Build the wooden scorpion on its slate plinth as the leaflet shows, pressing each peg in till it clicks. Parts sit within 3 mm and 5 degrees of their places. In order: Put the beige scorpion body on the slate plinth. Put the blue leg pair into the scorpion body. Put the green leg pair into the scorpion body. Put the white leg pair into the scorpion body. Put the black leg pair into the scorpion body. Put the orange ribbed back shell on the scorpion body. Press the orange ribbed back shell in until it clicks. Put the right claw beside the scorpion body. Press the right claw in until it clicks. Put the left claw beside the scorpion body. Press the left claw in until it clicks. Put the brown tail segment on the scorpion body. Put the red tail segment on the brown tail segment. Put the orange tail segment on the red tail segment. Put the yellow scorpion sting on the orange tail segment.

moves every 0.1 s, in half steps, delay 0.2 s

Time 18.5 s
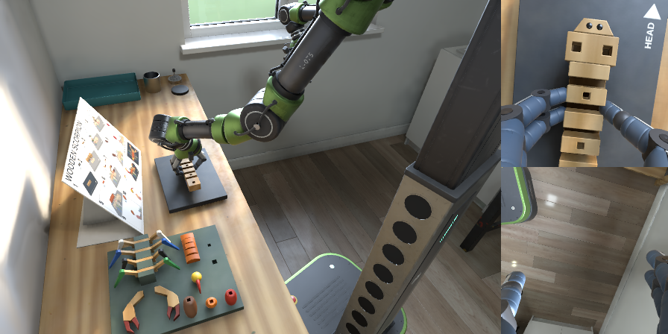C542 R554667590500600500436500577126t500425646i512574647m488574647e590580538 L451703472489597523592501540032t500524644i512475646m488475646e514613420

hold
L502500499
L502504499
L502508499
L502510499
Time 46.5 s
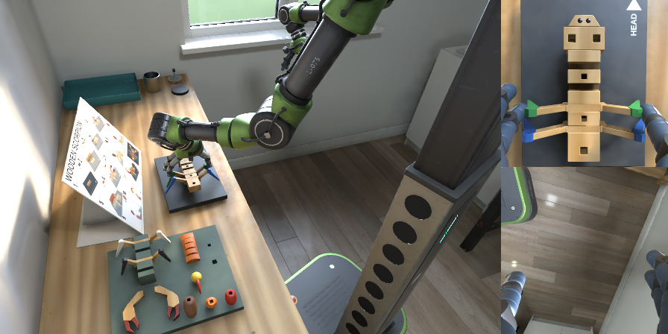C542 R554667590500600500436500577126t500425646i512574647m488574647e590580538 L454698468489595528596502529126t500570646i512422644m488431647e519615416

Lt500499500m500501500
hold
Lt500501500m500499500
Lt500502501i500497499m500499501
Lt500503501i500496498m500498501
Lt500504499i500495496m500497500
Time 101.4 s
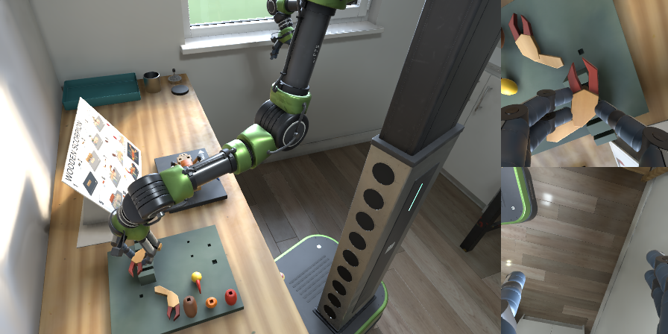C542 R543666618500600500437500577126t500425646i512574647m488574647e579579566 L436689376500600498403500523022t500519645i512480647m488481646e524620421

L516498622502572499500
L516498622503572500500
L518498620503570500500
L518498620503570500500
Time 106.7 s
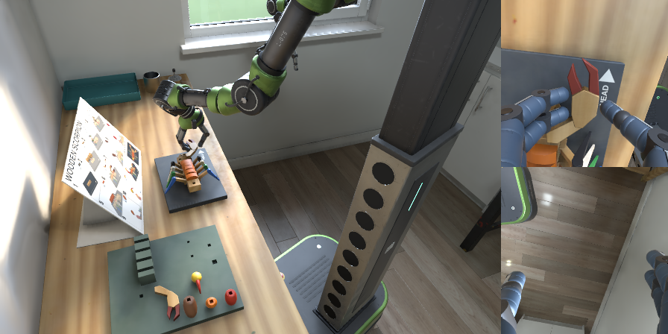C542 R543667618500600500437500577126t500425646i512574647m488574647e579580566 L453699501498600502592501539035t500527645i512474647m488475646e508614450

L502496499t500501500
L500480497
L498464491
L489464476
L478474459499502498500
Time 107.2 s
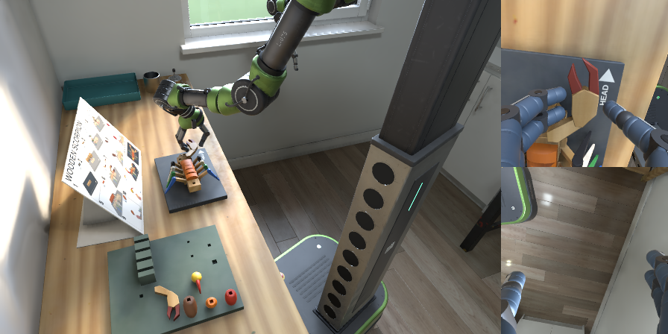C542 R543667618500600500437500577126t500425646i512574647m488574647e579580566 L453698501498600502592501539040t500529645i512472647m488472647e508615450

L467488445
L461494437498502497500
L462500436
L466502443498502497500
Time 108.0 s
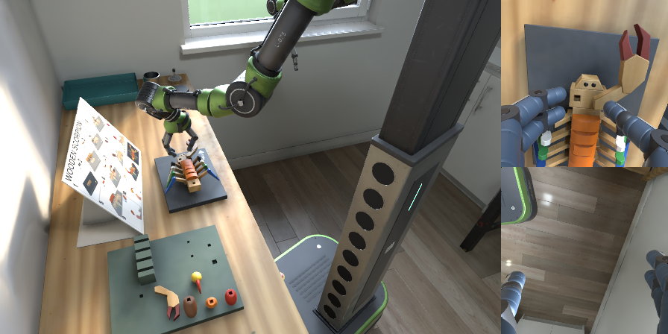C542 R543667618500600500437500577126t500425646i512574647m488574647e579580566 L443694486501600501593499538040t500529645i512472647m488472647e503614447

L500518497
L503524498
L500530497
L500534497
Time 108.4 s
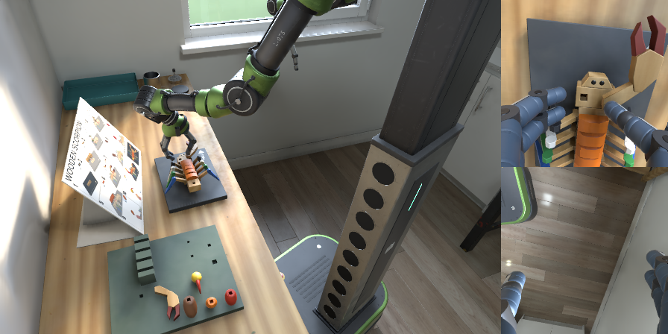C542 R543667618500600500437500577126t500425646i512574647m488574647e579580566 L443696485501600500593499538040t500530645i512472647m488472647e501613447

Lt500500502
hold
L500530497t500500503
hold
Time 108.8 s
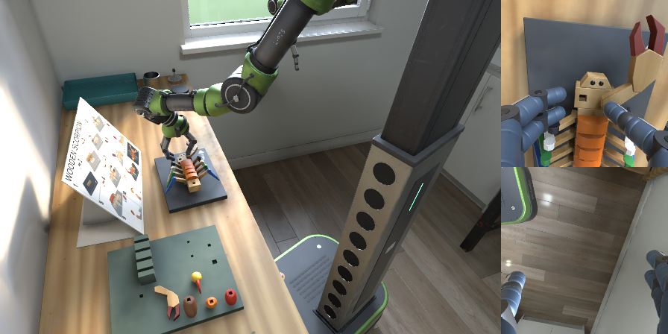C542 R544666618500600500437500577126t500425646i512574647m488574647e579579566 L443697485502600501593497537040t500529644i512472647m488472647e499611447

Lt500500503
Lt500500503
L500522497t500497502i500505500m500505500
L500508497t500497501
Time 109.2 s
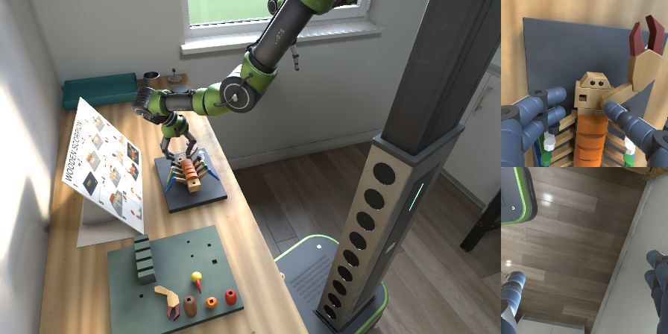C542 R544666618500600500437500577126t500425646i512574647m488574647e579579566 L443697485503600501593496537040t500529644i512472647m488472647e499611448

L501488494t500496501
L503466490498502507500i500502500m500502500
L493450475500512513500t500495500
L476446453504524525500t500497499i500504499m500504499
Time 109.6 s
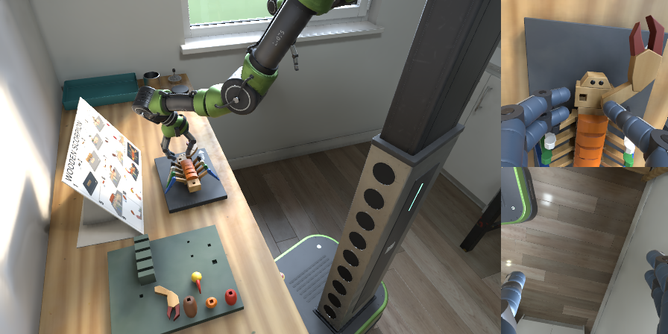C542 R543667618500600500437500577126t500425646i512574647m488574647e579579566 L442696485502600501593498538034t500527646i512477647m488477647e500612447

L462458428504536535500t500498500i500501500m500501500
L457476412502546539500
L462490400498554537500i500499500m500499500
L470500394493560531500
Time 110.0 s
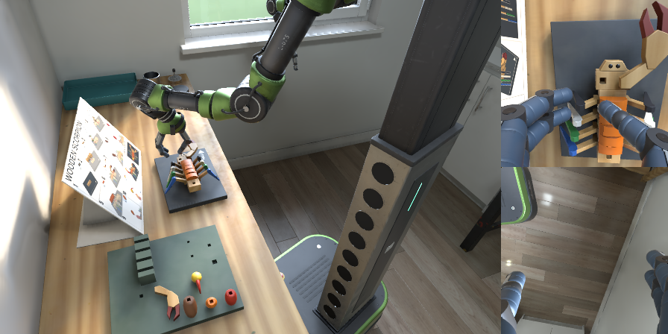C542 R543666618500600500437500577126t500425646i512574647m488574647e579580565 L438689477489599503596510525028t500524645i512479646m488479646e507615443

L481504391487564523500
L493504387482566516500
L507504383479568509500
L520500380477568503500
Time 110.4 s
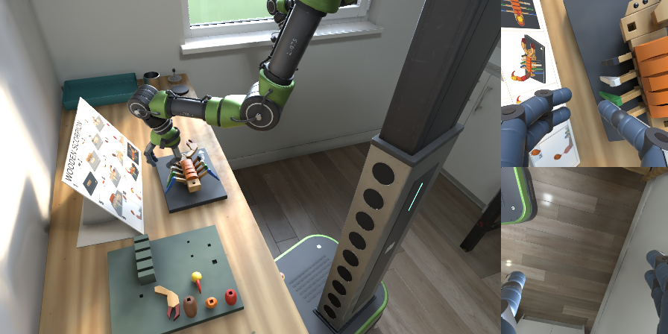C542 R543667618500600500437500577126t500425646i512574647m488574647e579580566 L432689460474596507596526491028t500523646i512478646m488478646e513618438

L534500377477566493500
L544498374476564486500
L557496372477562477500
L572494368481560469500
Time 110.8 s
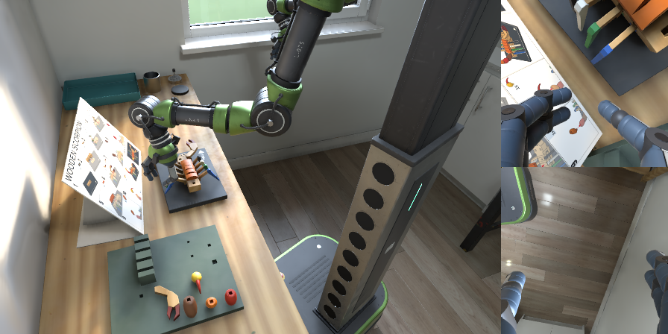C542 R543666618500600500437500577126t500425646i512574647m488574647e579580566 L435689441476597506585524453028t500523646i512478646m488478646e518619435

L577494368484558467500
L571494371489556470500
L557496372493560478500
L535498373495564487500
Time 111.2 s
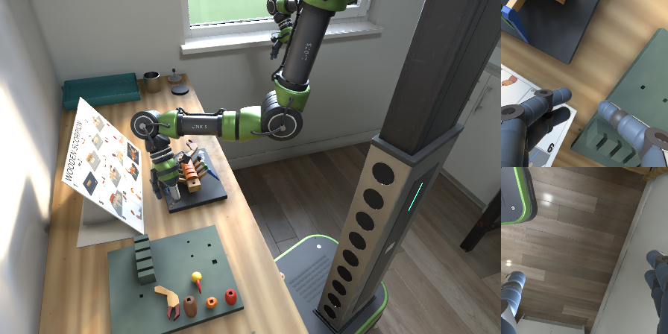C542 R543667618500600500437500577126t500425646i512574647m488574647e579580566 L446688419492600502567507426028t500523646i512478646m488478646e524621432

L518502374495568494500
L508504377496570498500
L505506377497570500500
L505506379498572501500
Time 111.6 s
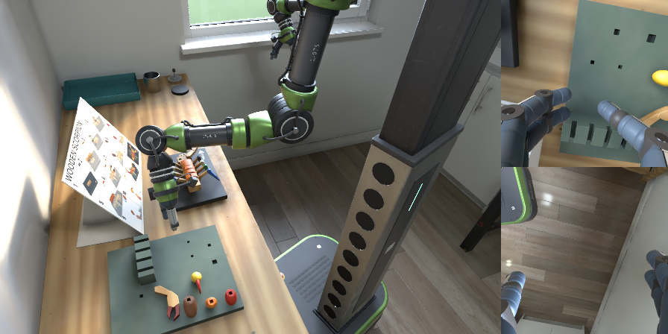C542 R543666618500600500437500577126t500425646i512574647m488574647e579580566 L452688399500600501536501407028t500523646i512478646m488478646e529621430

L503506381500572503500
L501510385500572503500
L502516389498568504500
L501526398497564502500
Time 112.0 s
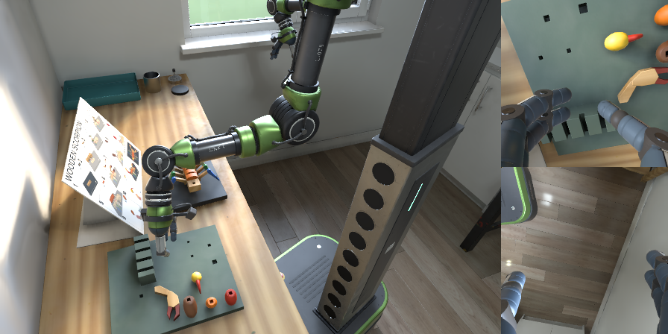C542 R543666618500600500437500577126t500425646i512574647m488574647e579580566 L452689380501600502497502400028t500523646i512478646m488478646e531621429

L500534416497552502500
L501542443498536501500
L501538469500520503500
L502524486500510503500
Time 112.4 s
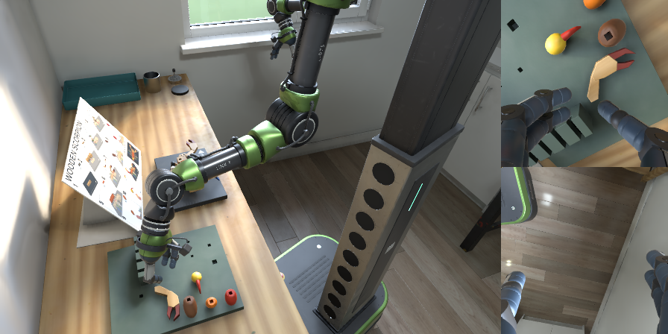C542 R543666618500600500437500577126t500425646i512574647m488574647e579580566 L452693364502600501464501407028t500523646i512478646m488478646e530621426

hold
L502502499
hold
hold
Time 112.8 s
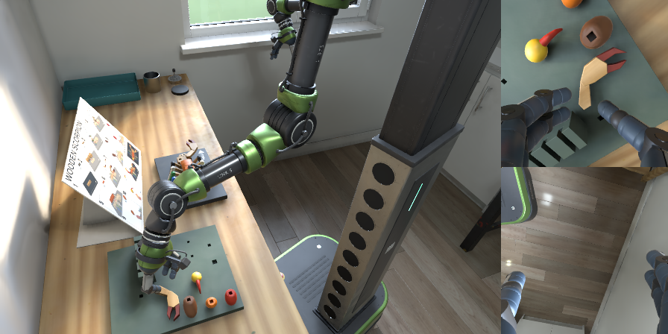C542 R543666618500600500437500577126t500425646i512574647m488574647e579579566 L452697361501600500458501409028t500523646i512478646m488478646e528621424

hold
L500522500498498501500
L500544500
L501560502
L500560500500500503500
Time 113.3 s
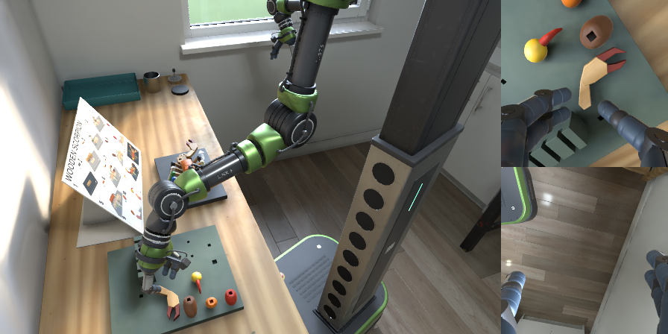C542 R543666618500600500437500577126t500425646i512574647m488574647e579579566 L452698361500600500458500409028t500523646i512478646m488478646e528621424

L500550500
L502536499
L503522500
hold
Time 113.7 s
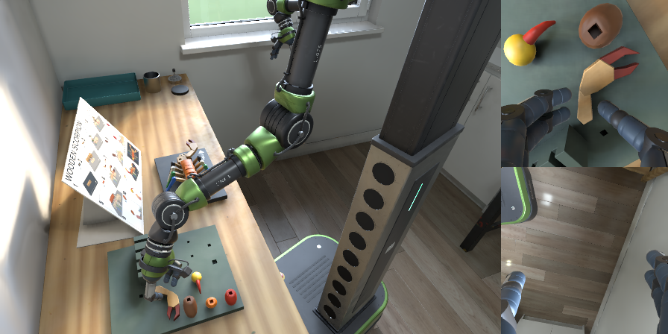C542 R543666618500600500437500577126t500425646i512574647m488574647e579579566 L452708362500600500458500409028t500523646i512478646m488478646e526620423

hold
Lt500501500
hold
Lt500501500
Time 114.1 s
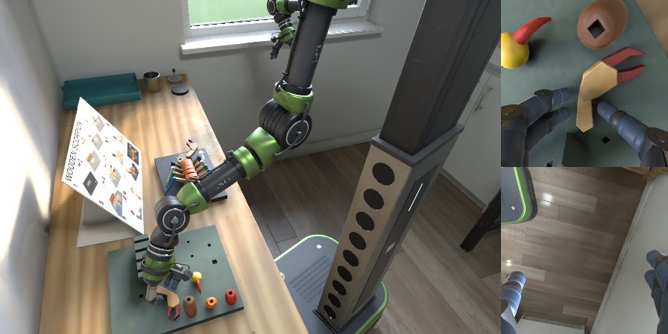C542 R543667618500600500437500577126t500425646i512574647m488574647e579579566 L452710362499600500458499409028t500523646i512478646m488478646e525620422

Lt500495500i500504500m500504500
hold
Lm500504500
Lt500495500i500504500m500504500
Lt500495500i500504500m500504500
Lt500495500i500504500m500504500
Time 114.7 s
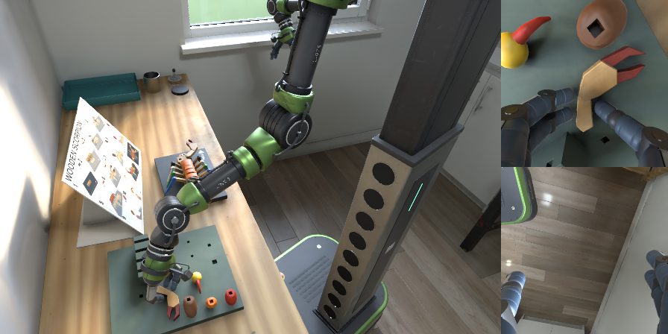C542 R543666618500600500437500577126t500425646i512574647m488574647e579579566 L452710361499600499458499409021t500520645i512481646m488481646e525620422

Lt500495500i500504500m500504500
Lt500499500i500504500m500504500
Lt500496498i500502499m500502499
Lt500491496i500505498m500506498
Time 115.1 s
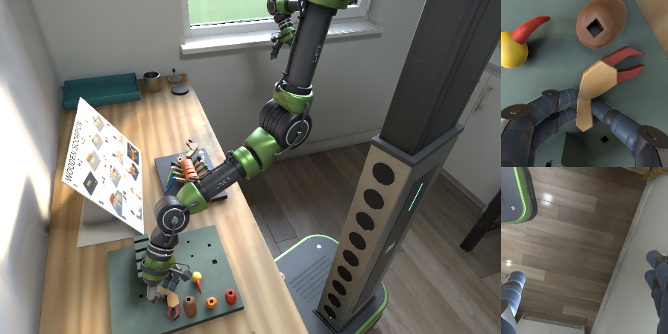C542 R543666618500600500437500577126t500425646i512574647m488574647e579579566 L452710361499600499458499409014t500516646i512485646m488485647e525620422

Lt500485493i500509496m500509496
Lt500485494i500510496m500510496
hold
Lm500510496
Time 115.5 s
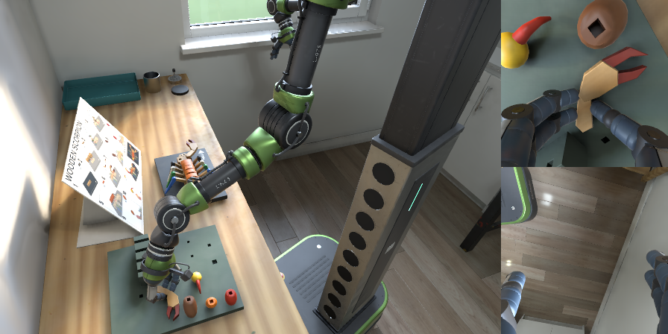C542 R543666618500600500437500577126t500425646i512574647m488574647e579579566 L452710362499600499458499409011t500514645i512486646m488486646e525620422

L503500500
L503496500
L503492500
L502486499
L502486499
L503488500
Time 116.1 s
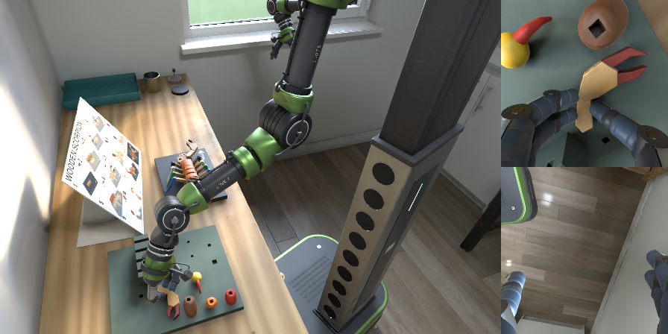C542 R543666618500600500437500577126t500425646i512574647m488574647e579580566 L452710362499600500458499409011t500514645i512486646m488486646e525620422

hold
hold
hold
L502484499
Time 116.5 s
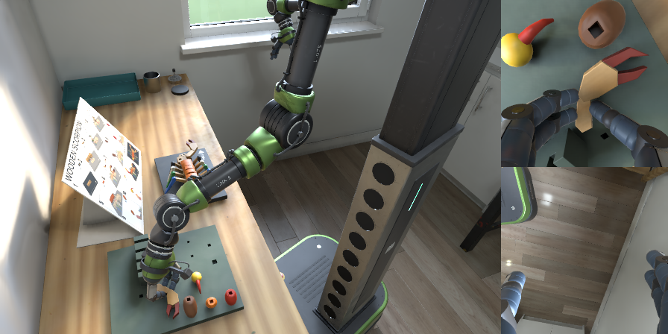C542 R543666618500600500437500577126t500425646i512574647m488574647e579579566 L452709362499600500459499409010t500514644i512486646m488486646e526620423

L502466499
L502446503500496500500
L504434512500488500500
L504426538500466500500
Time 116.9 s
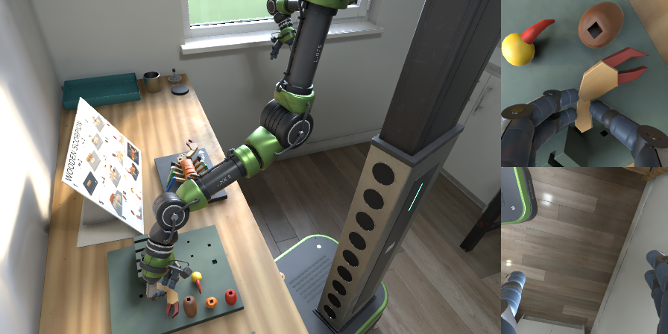C542 R543666618500600500437500577126t500425646i512574647m488574647e579579566 L452707362499600500458499409010t500514644i512486646m488486646e527621423

L506424563500444500500
L506436589502424499500
L507450603502412499500
L506468612502406499500
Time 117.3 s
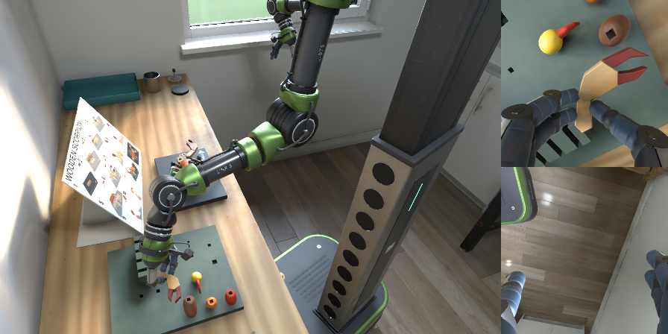C542 R543666618500600500437500577126t500425646i512574647m488574647e579579566 L452696367499600500472499404010t500514644i512486646m488486646e530621427

L506476618502402499500
L505482620502402499500t500488495i500510496m500512495
L499486625503404500500
L478490624506410511500
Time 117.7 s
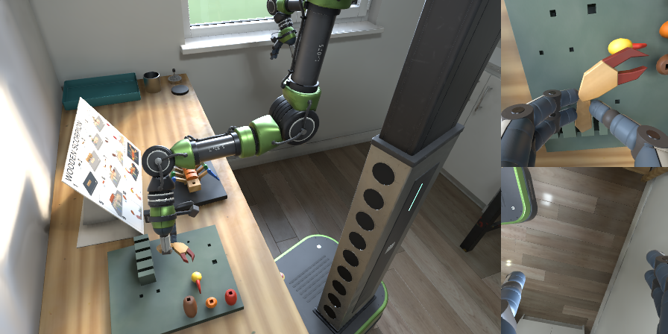C542 R543667618500600500437500577126t500425646i512574647m488574647e579579566 L453689384499600500522500403010t500514644i512486646m488486646e531621429

L452494624507416522500
L426498624511420534500
L413498626516420540500
L417498628521418540500
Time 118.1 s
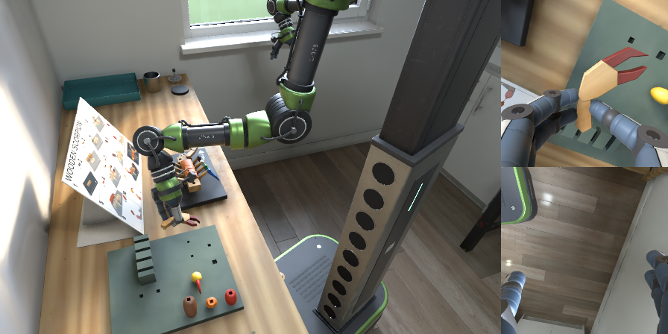C542 R543667618500600500437500577126t500425646i512574647m488574647e579580566 L450687405493600500567505426010t500514644i512486646m488486646e527621430

L430494628526414533500
L449492626530412522500
L466490626531410511500
L485488624533410500500
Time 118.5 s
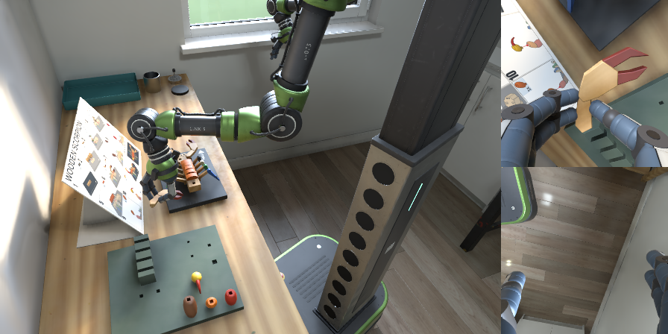C542 R543667618500600500437500577126t500425646i512574647m488574647e579580566 L436687425471596500589527464010t500514644i512486646m488486646e523620431

L503486624531410488500
L522484625527412476500
L536480624523414467500
L549478621515416460500
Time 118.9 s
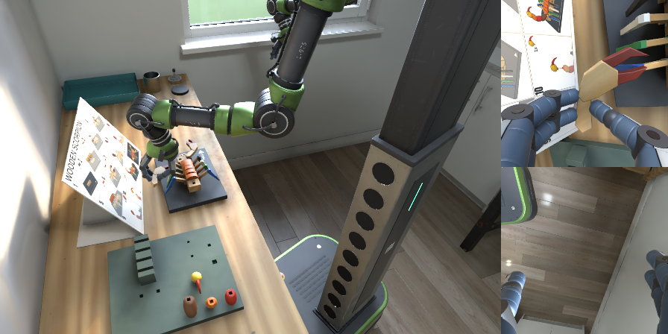C542 R543667618500600500437500577126t500425646i512574647m488574647e579580566 L432685445468595500593532516010t500514644i512486646m488486646e519620434

L552480619508418458500
L529492622505416468500
L499510622505414481500
L479540610504420492500
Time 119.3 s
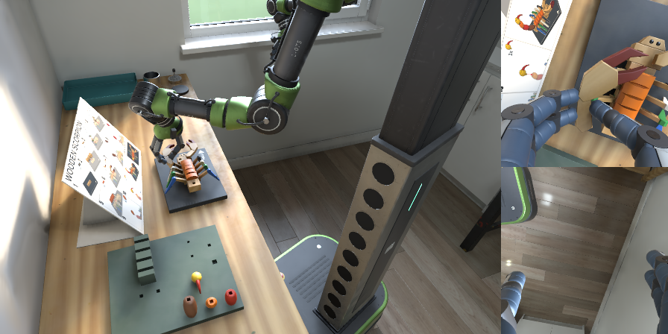C542 R543667618500600500437500577126t500425646i512574647m488574647e579580566 L439683465487599497579512560010t500514644i512486646m488486646e516619437

L475564588503432498500
L483570556503456500500
L491562530503476500500
L497540510
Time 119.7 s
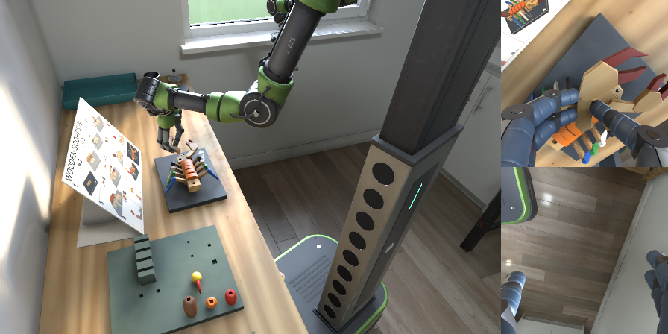C542 R543667618500600500437500577126t500425646i512574647m488574647e579580566 L438687483498600494546506589010t500514644i512486646m488486646e512617441

L498520501501496502500
hold
hold
L502500499501500502500
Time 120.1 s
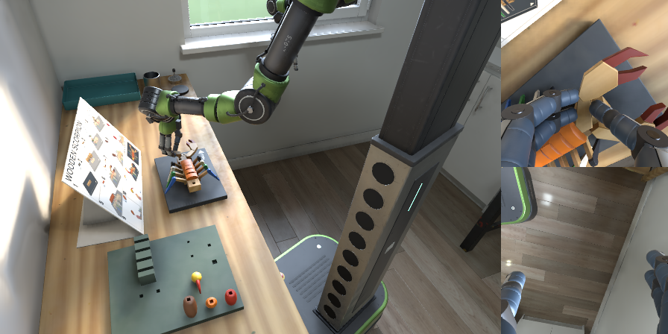C542 R543667618500600500437500577126t500425646i512574647m488574647e579580566 L436695487498600495537505593010t500514644i512486646m488486646e509616443

hold
hold
L503500500503498500500
L504502499504498499500
L504504499
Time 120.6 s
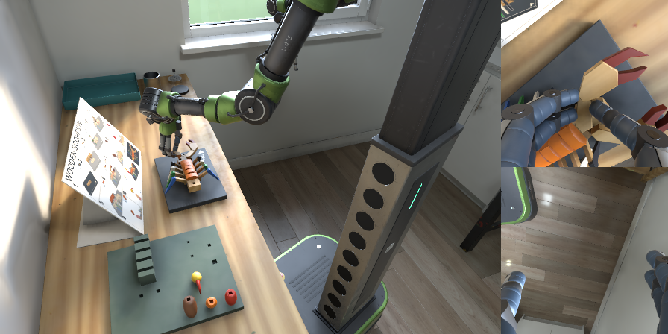C542 R543667618500600500437500577126t500425646i512574647m488574647e579580566 L436696487498600495536505593010t500514644i512486646m488486646e509616443

L503508498
L502510499
L502512499
L502512499
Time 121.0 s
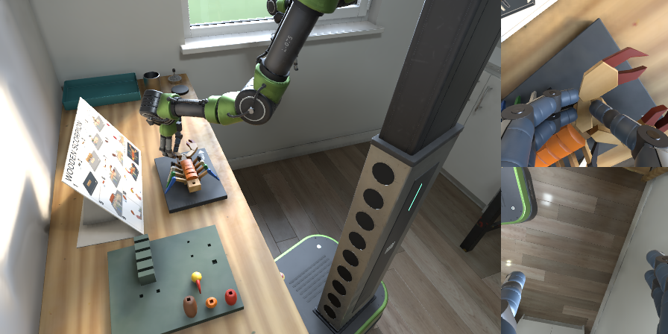C542 R543667618500600500437500577126t500425646i512574647m488574647e579580566 L437697487498600497536503593010t500514644i512486646m488486646e510616442

L503512500t500489496i500511495
hold
hold
hold
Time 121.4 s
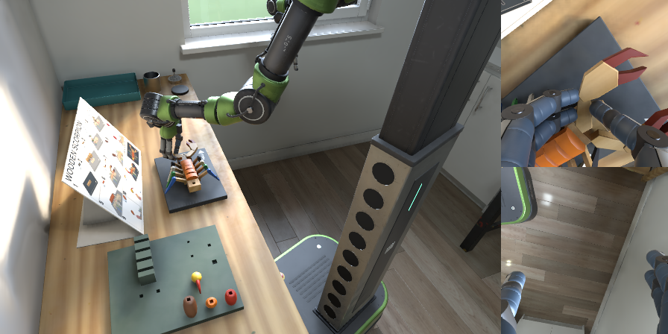C542 R543667618500600500437500577126t500425646i512574647m488574647e579580566 L437699487498600497536503593010t500514645i512487646m488486646e509616443

Lt500491497i500508497m500509497
Lt500497499i500503499m500503499
Lt500501500i500499500m500499500
Lt500502500i500498500m500498500
Lt500503500i500497500m500497500
L502500499t500504500i500496500m500496500
Lt500510500i500491500m500491500
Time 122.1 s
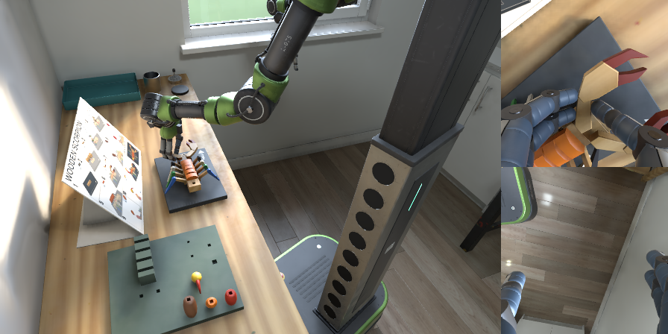C542 R543667618500600500437500577126t500425646i512574647m488574647e579580566 L437699487498600497536503593015t500516645i512484646m488484646e509616443

hold
Lt500507500
Li500497500
L502494499
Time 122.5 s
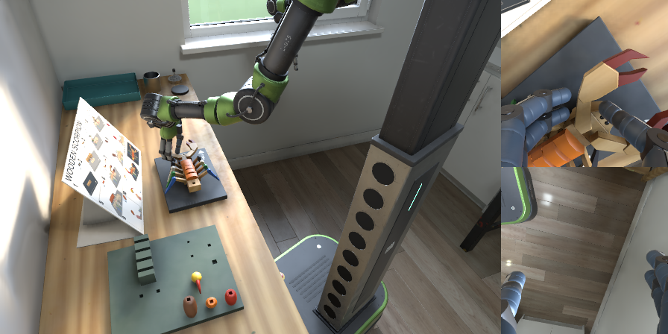C542 R543667618500600500437500577126t500425646i512574647m488574647e579580566 L437700487498600497536503593032t500525645i512476646m488476646e509616443

L502478496
L501464494500502500500
L502464493500512500500
L502476493502524499500
L502488493502536499500
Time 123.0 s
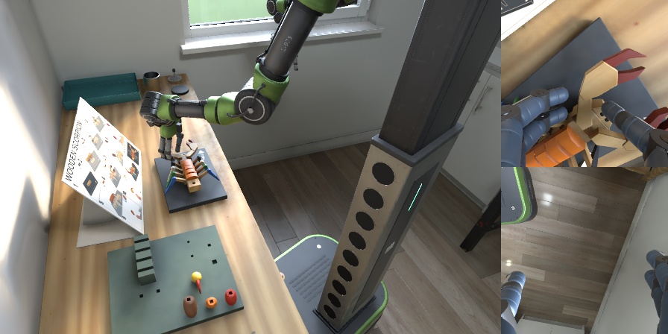C542 R543667618500600500437500577126t500425646i512574647m488574647e579580566 L437697487498600497536503593035t500527645i512474646m488475646e510616442

L499492493502542499500
L499494493500546497500
L501496492500548497500
L501498492502550499500
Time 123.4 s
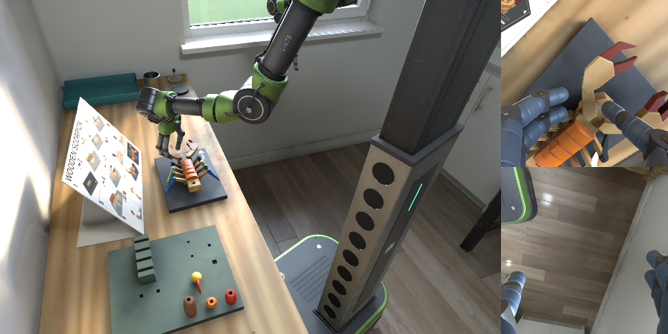C542 R543667618500600500437500577126t500425646i512574647m488574647e579580566 L437694486498600498551503586035t500527645i512474646m488475646e508616443

L503498490502550499500
L503498490502550499500
L503498490500548497500
L501500492500546497500
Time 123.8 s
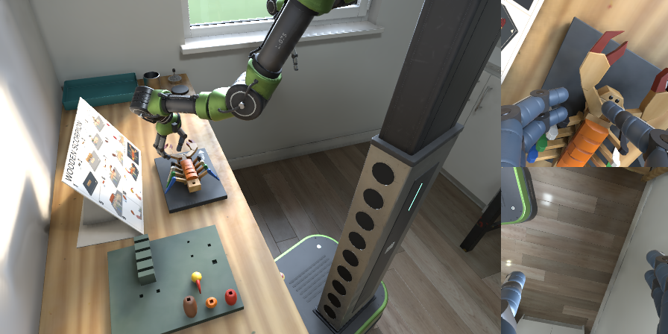C542 R543667618500600500437500577126t500425646i512574647m488574647e579580566 L436694484498600499572502569036t500527645i512474646m488475646e503614444

L501500494502540499500
L502506493502532499500
L501510492500524500500
L502514493
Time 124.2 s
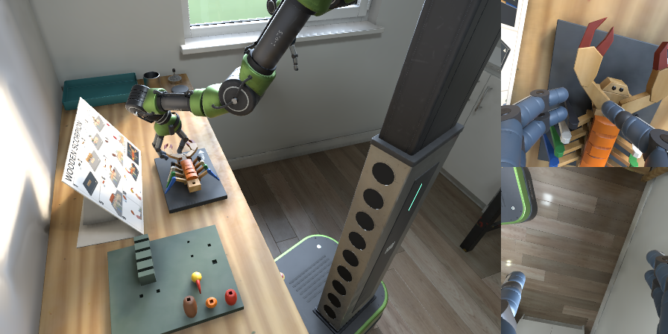C542 R543667618500600500437500577126t500425646i512574647m488574647e579580566 L436694483500600500588500548036t500527645i512474646m488475646e499612446

L502518496
L502518499
L502520499t500500501i500500501
L502526499
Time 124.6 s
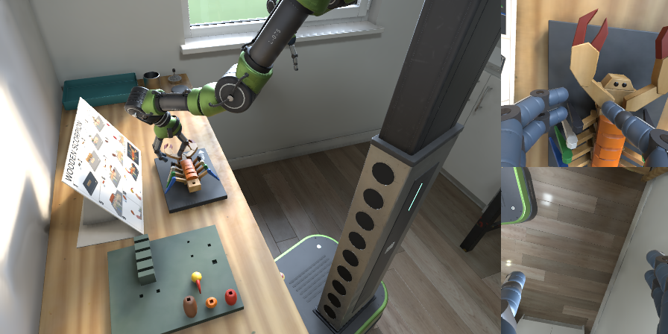C542 R543667618500600500437500577126t500425646i512574647m488574647e579580566 L436696482500600500592500538036t500527645i512474646m488474646e497610447

L502532499
Lt500501502
hold
Lt500503503
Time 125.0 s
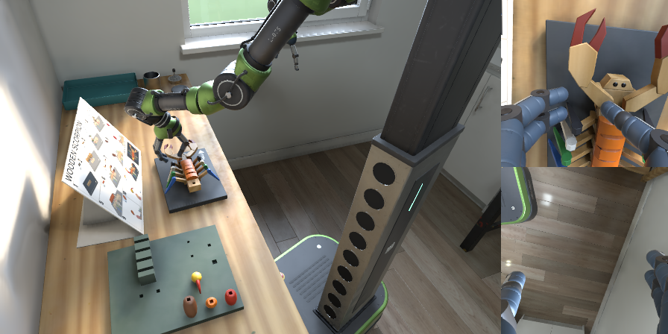C542 R544666618500600500437500577126t500425646i512574647m488574647e579579566 L437697482501600501593499538034t500526644i512474647m488475646e494609448

hold
hold
L500514497t500506504i500498500m500498501
L500498497
